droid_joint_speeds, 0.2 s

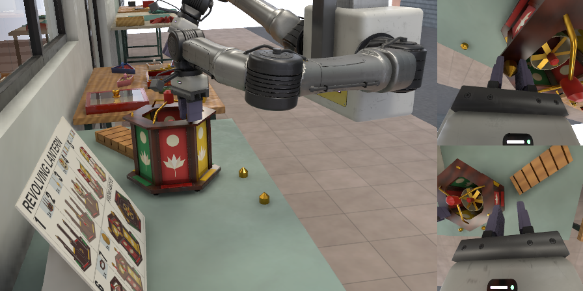R joints 139 54 -121 128 -92 71 72, 466 -240 321, 52 -1 -85, -1 -100 0, 27. L joints 94 21 -86 101 -85 95 98, 482 22 206, 0 0 -100, 29 -96 0, 25. Torso joints 225. Base. Camera 768 1149 548, -28 -90 -35, -95 31 -3

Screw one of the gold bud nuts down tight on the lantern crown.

[0.00, 0.00, 0.00, 0.00, 0.00, 0.00, 0.00, 0.71, -0.05, -0.02, 0.06, -0.01, -0.04, 0.08, -2.17, 0.78, 0.000, 0.000, 0.000, 0.00]
